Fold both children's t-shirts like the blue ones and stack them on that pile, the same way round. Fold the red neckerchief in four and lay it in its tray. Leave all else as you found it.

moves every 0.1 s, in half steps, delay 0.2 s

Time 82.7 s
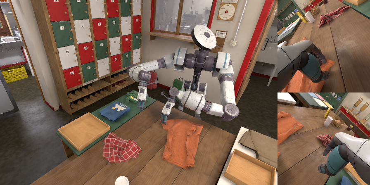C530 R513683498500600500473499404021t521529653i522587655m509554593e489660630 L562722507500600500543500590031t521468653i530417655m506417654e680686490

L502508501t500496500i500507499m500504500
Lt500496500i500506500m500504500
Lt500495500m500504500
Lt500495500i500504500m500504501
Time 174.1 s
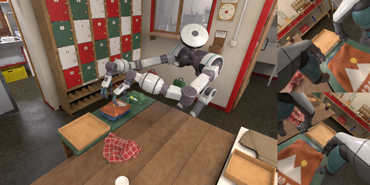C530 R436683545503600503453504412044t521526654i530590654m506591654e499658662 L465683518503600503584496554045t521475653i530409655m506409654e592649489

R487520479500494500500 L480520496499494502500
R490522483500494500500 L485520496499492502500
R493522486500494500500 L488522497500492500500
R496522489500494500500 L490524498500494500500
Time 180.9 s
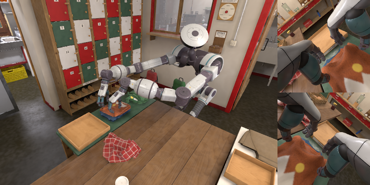C530 R430697535504600504461505408062t521517653i530599655m506599655e501661648 L456698514503600504577495563055t521479653i530404654m506404655e586656497

hold
R500498500t500499500i500501500m500501500 L500498500t500495500i500502500m500503500
R497494501t500496500i500504500m500504500 L502494501500502500500t500493500i500506500m500506500
R495488502 L506486502i500509500m500509500
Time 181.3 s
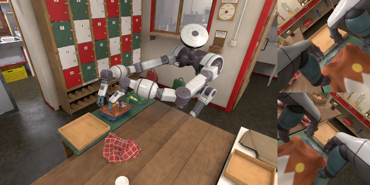C530 R430697535504600504461505408067t521515653i530602655m506602655e501661648 L456698514504600504577495563067t521485653i530399655m506399655e586656497

R489476506 L508474506499506502500t500495500i500510500m500505500
R485466509 L510464511498510504500i500505500m500505500
R482456512 L513458514497512503500t500497500i500504500m500504500
R481456514 L516456518497512501500t500497500
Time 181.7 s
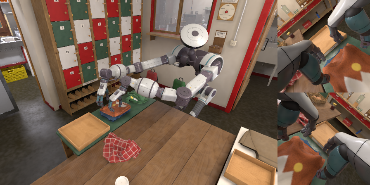C530 R428694536504600504461505408074t521511653i530605655m506605655e501659648 L457694515503600503579496561050t521478653i530409655m506407655e587655496

R479460517 L519458521497512501500t500496500
R481466520 L518466523497512501500i500503500m500502500e511484485
R482474523 L519478526499514502500t501491499i500506499m500504499e513490484
R484482526 L520488528500516500500t500499500i501500500m500501500
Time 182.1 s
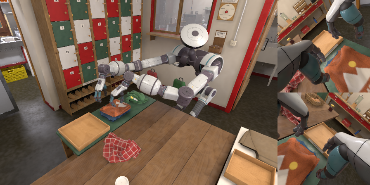C530 R424685539504600504461505408074t521511653i530605655m506605654e499655647 L461685519501600501585499553044t521475653i530411655m506410655e589653493

R486486529 L523498534501516494500i500497500m500499500
R485488530499500502500 L523500543501518492500
R485490535497498501500 L526502550501518492500
R488492538 L529502558501520492500
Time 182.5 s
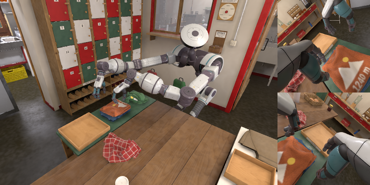C530 R422682544504600504461505408074t521511653i530605655m506605654e499652650 L465683525502600500589499545039t522471653i530413654m506412654e591652491

R489490541 L531500564501520492500e497498503
R491492542 L532500568501518492500e494496504
R491492546499500502500e498498540 L532500573501518492500e491500505
R490494548e497500542 L534502578502518490500e488504512
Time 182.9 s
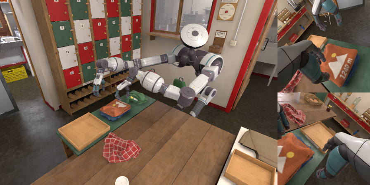C530 R418679553503600503462504407074t521511653i530605655m506605654e498652655 L472684538508600499595493530042t521473653i530410655m506411654e591652491

R492492549e500500541 L532502581502520490500e485504515
R494496550498498499500e500504539 L534504582501520492500e483504519
R493494551e502502542 L532504581501518492500e481502520
R495494552 L531504585501518492500e476500525
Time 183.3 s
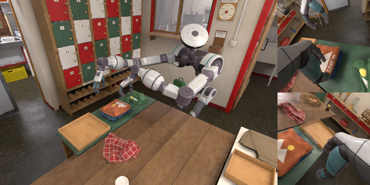C530 R417678563502600502462503407074t521511653i530605655m506605654e497653664 L479684555513599498598487516042t521473653i530410655m506411654e589653493

R497496553500498500500 L529504584502518490500
R496496555499498502500 L526502581502520490500
R498496556 L524504580501520492500
R499496554 L521506579501518492500
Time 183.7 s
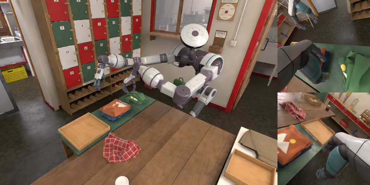C530 R416677574501600502464502407074t521511653i530605655m506605654e498653673 L486685572519598497598481503042t521473653i530410655m506411654e585653498

R499496552 L518506575501518492500
R500498555498500499500 L514506569501518492500
R502498555 L511508561501518492500
R504498552500498500500 L506508557501520492500e475496533
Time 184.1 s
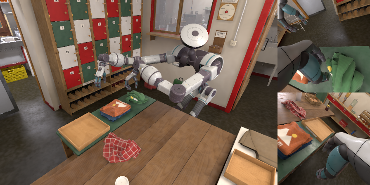C530 R415676585501600501464501407074t521511653i530605655m506605654e499654683 L491686589524597494597476490042t521473653i530410655m506411654e579654505

R505498550500498500500 L500506550503520493500
R505500548500498500500 L493508543503518493500
R507500549500496500500 L488512534501516494500
R510502548500494500500e513498545 L486520529499516493500
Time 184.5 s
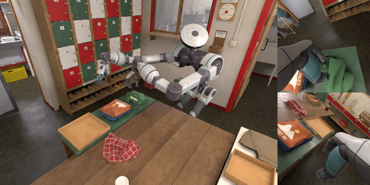C530 R416676596500600500465500406074t521511653i530605655m506605654e501656692 L491687600528596492593471476042t521473653i530410655m506411654e574654512

R515506550500494500500e514498548 L483532523499514493500
R519508552498492499500e516502548 L481542520498514495500
R520510545499492497500 L480544515498512495500
R518510538501492498500 L483542510498510495500
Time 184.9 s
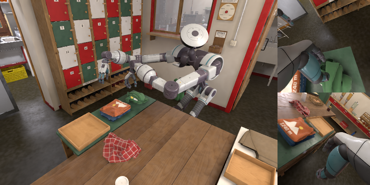C530 R419676607499600500468500405074t521511653i530605655m506605654e504656702 L488693606532594487588466466042t521473653i530410655m506411654e569655519

R512506527 L489530506499508497500
R508504517 L492516503
L497506501
hold
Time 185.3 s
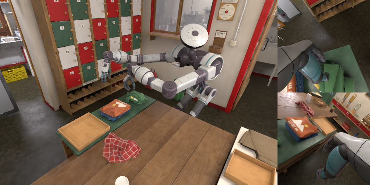C530 R422678614500600500473500404074t521511653i530605655m506605654e507657710 L485700607534593484584462460042t521473653i530410655m506411654e567657525

hold
hold
L497500501500502500500
L498502504500506500500
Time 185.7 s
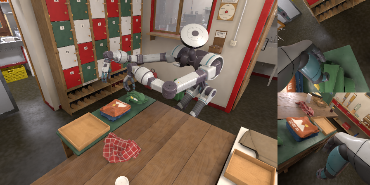C530 R422678614500600500473500404074t521511653i530605655m506605654e507657711 L485701607534593484584463460042t521473653i530410655m506411654e567658525

L498508506500510500500e494490504
L497516507500514500500e496484500
L498526506500516500500e494480499
L500534504501518498500e497480497
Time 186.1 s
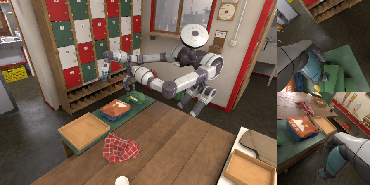C530 R422678614500600500473500404074t521511653i530605655m506605654e507657711 L484702608533593482582463456042t521473653i530410655m506411654e567657526

L500536500501512498500e502496496
L501534498502506501500e503510497
L503532499e506516496
L503520499
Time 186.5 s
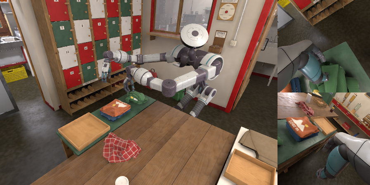C530 R422678614500600500473500404074t521511653i530605655m506605654e507657711 L484708609532592479577462448042t521473653i530410655m506411654e566654525

L502510501
hold
L500500500
hold
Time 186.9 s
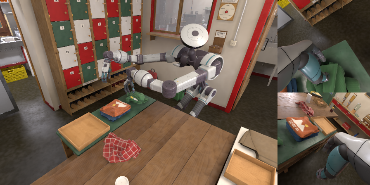C530 R422678614500600500473500404074t521511653i530605655m506605654e507657711 L485713609531593479576463447042t521473653i530410655m506411654e567656525

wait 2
Lt500497500i500503500m500503500
Lt500495500i500505500m500505500
Lm500505500
Lt500496500i500505500m500505500
Lt500496500i500505500m500505500
Li500505500m500505500
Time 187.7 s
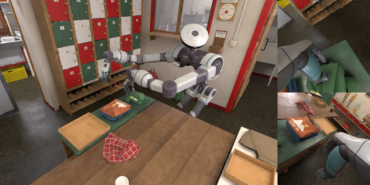C530 R422678614500600500473500404074t521511653i530605655m506605654e507657711 L485712609531593479576463447034t522469653i530415655m506415654e567656525

Lt500496500i500505500m500505500
Lt500496500i500505500m500505500
Lt500496500i500505500m500505500
Lt500496500i500505500m500505500
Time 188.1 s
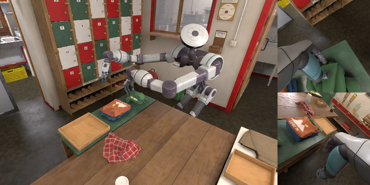C530 R422678614500600500473500404074t521511653i530605655m506605654e507657711 L485712609531593479576463447024t522465653i530420655m506421655e567656525

Lt500496500i500505500m500505500
Lt499496500i500505500m500505500
Lt499495500i500505500m500505500
Lt500495500i500505500m500505500
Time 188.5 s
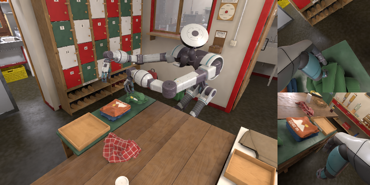C530 R422678614500600500473500404074t521511653i530605655m506605654e507657711 L485712609531593479576463447014t522461653i530426655m506427655e567656525

Lt500495500i500506500m500505500
Lt500495500i500506500m500506500
Lt500495500i500506500m500506500
Lt500494500i500506499m500505500
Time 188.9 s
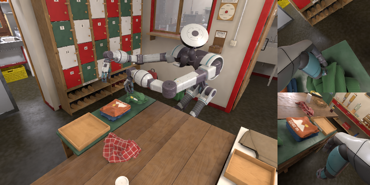C530 R422678614500600500473500404074t521511653i530605655m506605654e507657711 L485712609531593479576463447002t521455653i530432655m506433655e567656525

Lt500493499
Li500506498m500503498
Lt502486495i500510496m500505497
Lt503479493i499514495m501507496
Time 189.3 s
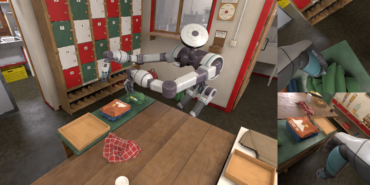C530 R422678614500600500473500404074t521511653i530605655m506605654e507657711 L485712609531593479576463447000t520454654i530437655m506438655e567656525

Lt503477492i499515494m501508496
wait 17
L501494498501500503500
L504484495503498503500
L510470491503494508500
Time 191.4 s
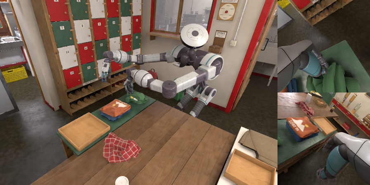C530 R422678614500600500473500404074t521511653i530605655m506605654e507657711 L485712609531593479576463447000t520452654i531440654m506438655e567656525

R502500501 L514458487506492511500
L521446483509492515500
L521438481511490516500
L523436482510488517500e530484445
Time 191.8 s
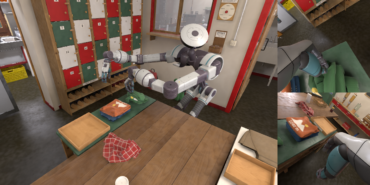C530 R422678615500600500473500404074t521511653i530605655m506605654e507657711 L486707607526595482580468449000t520452654i531440654m506438655e569655520

L523436482510488517500e531484448
L521442483509490515500e527486457
L517452486508492512500
L511466490506496507500
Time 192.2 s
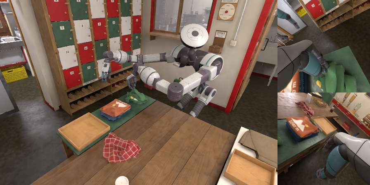C530 R422678615500600500473500404074t521511653i530605655m506605654e507657711 L490695604516598490586481453000t521452654i531440654m506438655e576653508

L507480494503498503500
L503492499
hold
hold
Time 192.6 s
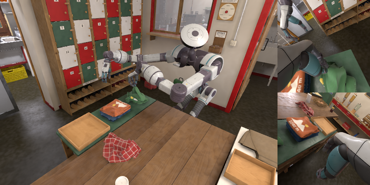C530 R422678615500600500473500404074t521511653i530605655m506605654e507657711 L493686601508600496590491457000t521452654i531441654m506438655e580651503

hold
hold
hold
hold
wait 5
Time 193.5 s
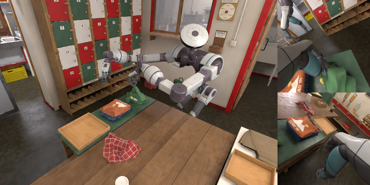C530 R422678615500600500473500404074t521511653i530605655m506605654e507657711 L493686602508600496590491457000t521452654i531440654m506438655e580651503

hold
hold
hold
hold
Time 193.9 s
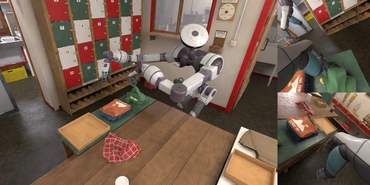C530 R422678615500600500473500404074t521511653i530605655m506605654e507657711 L493686602508600496590491457000t521452654i531440654m506438655e580651503

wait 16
R502498501 L503492497501498503500
R505496504 L508484492501496503500
R510490507500502500500 L515468485502494505500
R514486508500504500500 L522456479501492507500
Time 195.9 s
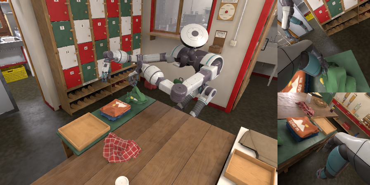C530 R423678615500600500473500404074t521511653i530605655m506605654e507657711 L494685601507600496590492458000t521452654i531440654m506438655e580651502

R517484512500504500500 L527444472502490510500
R520482515500506500500 L530436471504488511500e526472465
R520480515500506500500 L526434470505486509500
R520480515500506500500 L525434472503486508500
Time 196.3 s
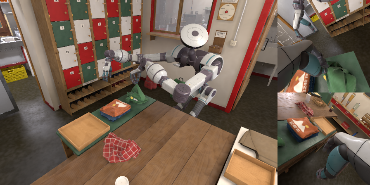C530 R425676616500600500471500404074t521511653i530605655m506605654e508656714 L497676598503600498593497462000t521452654i531440654m506438655e584649497

R520482515498506499500 L523432473502488510500
R522482514498504499500 L521432472502488510500
R522482514496504500500 L518432473502488510500
R522480514495504502500 L517432475502486510500e518466479
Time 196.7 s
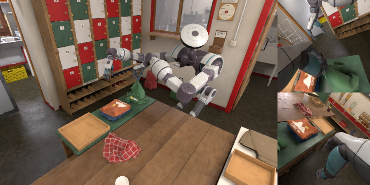C530 R430671620500600499466499406074t521511653i530605655m506605654e511655720 L503660591494600501596506473000t520451654i531441654m506438655e589643490

R522482514492504503500 L516432478504486511500e517464481
R520480515492504503500 L514430478502488512500
R520482515493504501500e521486537 L512430477501488513500
R520480513493504501500 L508430477501488513500
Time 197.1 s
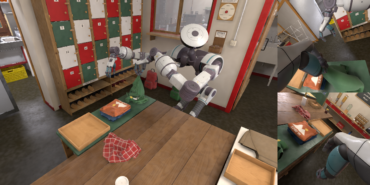C530 R435667623498600495463495407074t521511653i530605655m506605654e514653727 L506646586486599503597514482000t520451654i531441654m506438655e593637486

R522480514492504503500 L504430476501488513500
R522482514492502503500 L503430473501486513500
R522482516492504503500 L498430473501486513500
R522482514493504501500 L496430474499488513500e509458493
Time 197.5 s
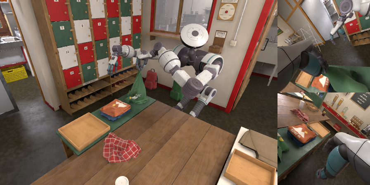C530 R439663625495599490461489409074t521511653i530605655m506605654e519650734 L507631580476597502597524491000t520451654i531441654m506438655e596630483

R520480513493504501500 L494430473498488514500
R520480513492504503500 L493426475500486515500
R522480514492502503500 L492428477500486515500
R522482516492502503500 L491428481500488515500
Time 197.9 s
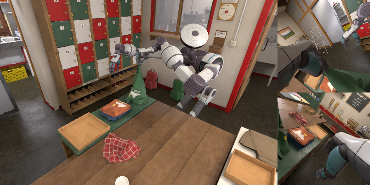C530 R443659628493599486458484410074t521511653i530605655m506605654e524647742 L506617575467594500594533499000t520451654i531441654m506438655e598623482

R522482516494504504500 L492430483498488514500e501464503
R522482514495504502500 L492428483498488514500e503456503
R522480514492504503500 L494428484498490514500
R522482514492504503500 L491428485497490516500
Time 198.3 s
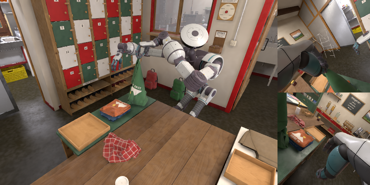C530 R448655631489598481456478413074t521511653i530605655m506605654e529643749 L504600570456590496589544509000t520451654i531441654m506438655e598616482

R522480514492504503500 L490428487496490515500
R520480513492504503500 L490428487496490514500
R520482513492504503500 L488428486498490514500e503458508
R520482513492502503500 L488430486497490516500
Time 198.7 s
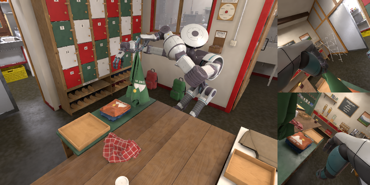C530 R452651634486596476454472415074t521511653i530605655m506605654e536637756 L502585567448585491584553514000t520451654i531441654m506438655e598608484

R521484511495502502500 L490436487496490514500
R517484512495502502500 L491444492497492512500
R512490507495502502500 L492460494498496510500
R507496505 L494476498499498506500
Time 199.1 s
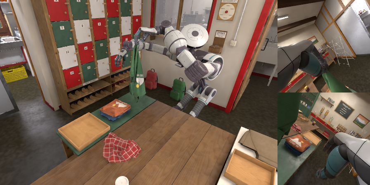C530 R457647636484595472453467418074t521511653i530605655m506605654e542628762 L499570564440579485577561519000t520451654i531441654m506438655e598600486

R504498502
L498496499499498502500
hold
L500500500
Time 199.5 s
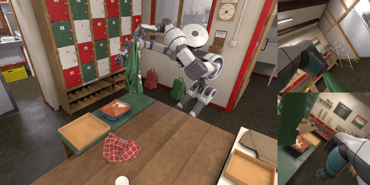C530 R458645637483594470453465419074t521511653i530605655m506605654e546624764 L498566564438577484574564520000t520451654i531441654m506438655e598598487

hold
hold
hold
hold
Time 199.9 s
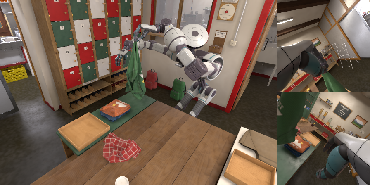C530 R458645637483594470453465419074t521511653i530605655m506605654e546624764 L498566564438576484574565520000t520451654i531441654m506438655e598597487

hold
hold
hold
hold
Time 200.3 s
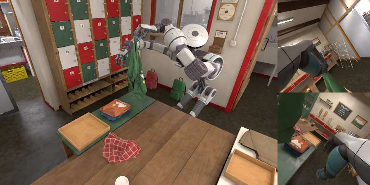C530 R458646637483594470453465419074t521511653i530605655m506605654e546624764 L498566563438576484574565520000t520451654i531441654m506438655e598598487

hold
hold
hold
hold
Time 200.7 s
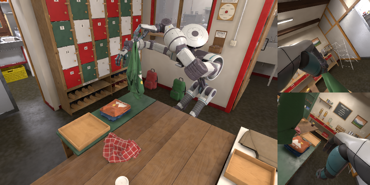C530 R458645637483594470453465419074t521511653i530605655m506605654e546624764 L498566563438576484574565520000t520451654i531441654m506438655e598598487

hold
hold
hold
hold
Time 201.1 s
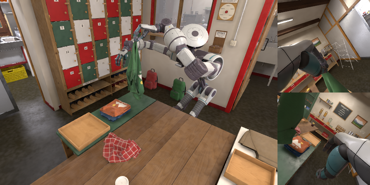C530 R458646637483594470453465419074t521511653i530605655m506605654e546624764 L498566563438576484574565520000t520451654i531441654m506438655e598598487

hold
hold
hold
hold
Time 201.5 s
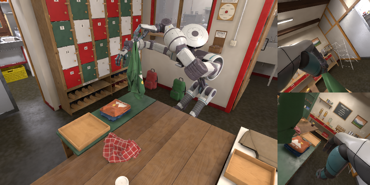C530 R458646637483594470453465419074t521511653i530605655m506605654e546624764 L498566563438576484574565520000t520451654i531441654m506438655e598598487

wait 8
L502500501500504500500
R498498499500498500500 L502498501501506498500
R497492497497496501500 L504498500499512497500
R495488496497494501500 L504498500499518497500
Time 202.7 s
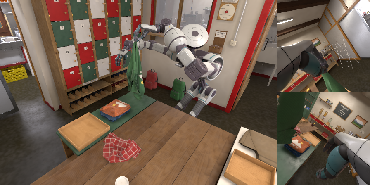C530 R458646637483594470453465419074t521511653i530605655m506605654e546624764 L498566564437576484574565519000t520451654i531441654m506438655e598598487

R495486496497492501500 L507498499500522496500
R495486496497490501500 L507498499500524496500e519516480
R495486496496490500500 L509498499498526495500
R493484495496490500500 L508496501498526495500
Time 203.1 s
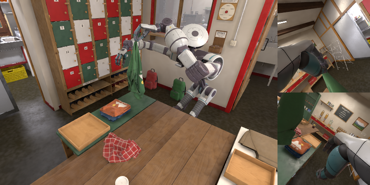C530 R457644637483593468456464418074t521511653i530605655m506605654e544626763 L499565564438577490577563512000t520451654i531441654m506438655e600601485

R493484495496490500500 L508496501500526496500
R493484495497490501500 L506498501500528496500
R493486495497490501500 L506498501500528496500
R496486494496490500500 L506498501500526496500
